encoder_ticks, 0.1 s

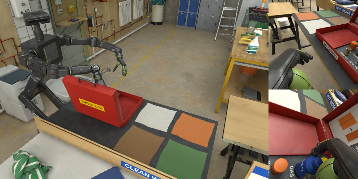R joints 86 18 -95 62 53 -82 93, 661 -165 108, 1 1 -100, 74 -68 0, 37, tips 15 21 124, 24 72 126, 7 74 125, -10 42 56, -22 42 51. L joints 77 39 -81 55 121 -50 -4, 642 189 129, -19 -58 -79, -96 29 2, 96, tips 15 12 123, 21 -106 124, 4 -106 125, -13 -107 122, -28 -104 102. Torso joints 406. Base. Camera 1242 -1271 996, -24 79 -56, 95 30 1
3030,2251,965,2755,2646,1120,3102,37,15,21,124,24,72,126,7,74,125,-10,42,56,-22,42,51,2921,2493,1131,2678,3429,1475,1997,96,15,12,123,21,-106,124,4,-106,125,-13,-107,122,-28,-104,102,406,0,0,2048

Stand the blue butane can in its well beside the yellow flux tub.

3027,2257,967,2762,2645,1123,3106,23,16,34,121,23,65,124,6,66,123,-10,42,56,-22,42,51,2921,2493,1131,2678,3429,1475,1997,96,15,12,123,21,-106,124,4,-106,125,-13,-107,122,-28,-104,102,406,0,0,2048
